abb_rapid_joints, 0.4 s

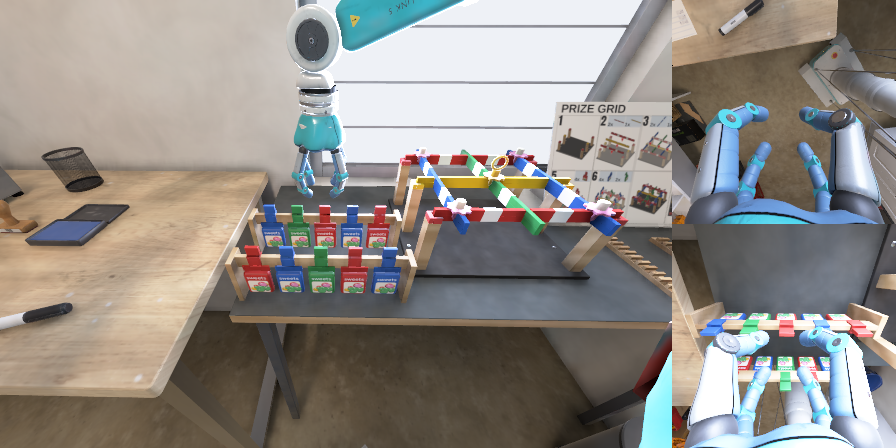R joints 76 49 -89 86 -90 69 39, 500 -233 921, -1 1 -100, -98 -22 1, 48, tips 0 -31 123, 31 0 123, 0 31 123, -31 0 123. L joints 84 78 -78 126 -81 82 -22, 366 283 1082, 0 0 -100, 6 -100 0, 48, tips 0 31 123, 31 0 123, 0 -31 123, -31 0 123. Torso joints 533. Base. Head -32 38. Camera 150 -46 1140, 67 -42 -62, -53 -85 0
T_ROB_R: MoveAbsJ [75.8,48.6,-88.6,85.5,-90.4,68.9,39.3], vmax, fine, tool0;
T_ROB_R: g_MoveTo 48.3;
T_ROB_R: Set_thumb [0.0,-31.0,123.4];
T_ROB_R: Set_index [31.0,0.0,122.7];
T_ROB_R: Set_middle [0.0,30.7,122.9];
T_ROB_R: Set_ring [-31.2,0.0,123.2];
T_ROB_L: MoveAbsJ [84.1,78.3,-77.6,126.1,-81.2,81.7,-21.8], vmax, fine, tool0;
T_ROB_L: g_MoveTo 48.4;
T_ROB_L: Set_thumb [0.0,31.0,123.0];
T_ROB_L: Set_index [31.3,0.0,123.0];
T_ROB_L: Set_middle [0.0,-30.8,123.2];
T_ROB_L: Set_ring [-31.3,0.0,122.6];
Set_torso [533.3];
Set_base [0.0,0.0,0.0];
Set_head [-31.9,38.0];

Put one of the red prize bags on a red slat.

T_ROB_R: MoveAbsJ [74.8,48.1,-88.9,84.2,-91.0,68.0,38.6], vmax, fine, tool0;
T_ROB_R: g_MoveTo 48.5;
T_ROB_R: Set_index [30.9,0.0,122.8];
T_ROB_R: Set_middle [0.0,30.6,123.0];
T_ROB_R: Set_ring [-31.0,0.0,123.2];
T_ROB_L: g_MoveTo 48.2;
T_ROB_L: Set_thumb [0.0,31.3,123.0];
T_ROB_L: Set_index [31.4,0.0,123.6];
T_ROB_L: Set_middle [0.0,-30.6,123.1];
T_ROB_L: Set_ring [-31.2,0.0,122.7];
